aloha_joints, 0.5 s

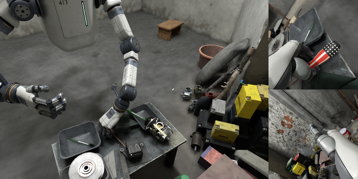R joints -8 61 -8 109 158 -24 -13, 446 -172 583, 17 99 -1, 99 -17 1, 0, tips 64 96 80, 23 81 105, 5 84 111, -13 78 106, -32 69 91. L joints 35 8 -57 55 70 -55 -69, 403 -39 236, 0 1 -100, 2 100 1, 16, tips 17 -33 123, 20 -65 125, 3 -63 125, -13 -63 121, -28 -61 110. Torso joints 139. Camera 901 -217 916, -64 42 -64, 56 83 -2
[0.605, 0.140, -0.987, 0.956, 1.218, -0.954, -1.207, 0.17, 0.017, -0.033, 0.123, 0.020, -0.065, 0.125, 0.003, -0.063, 0.125, -0.013, -0.063, 0.121, -0.028, -0.061, 0.110, -0.138, 1.057, -0.138, 1.894, 2.763, -0.411, -0.223, 0.00, 0.064, 0.096, 0.080, 0.023, 0.081, 0.105, 0.005, 0.084, 0.111, -0.013, 0.078, 0.106, -0.032, 0.069, 0.091, 0.139]

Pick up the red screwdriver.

[0.608, 0.155, -0.988, 0.999, 1.209, -0.970, -1.173, 0.01, 0.018, -0.058, 0.113, 0.020, -0.046, 0.119, 0.004, -0.055, 0.122, -0.012, -0.059, 0.120, -0.028, -0.061, 0.110, -0.138, 1.057, -0.138, 1.894, 2.763, -0.412, -0.223, 0.00, 0.064, 0.096, 0.080, 0.023, 0.080, 0.104, 0.004, 0.084, 0.111, -0.013, 0.078, 0.106, -0.032, 0.069, 0.091, 0.139]
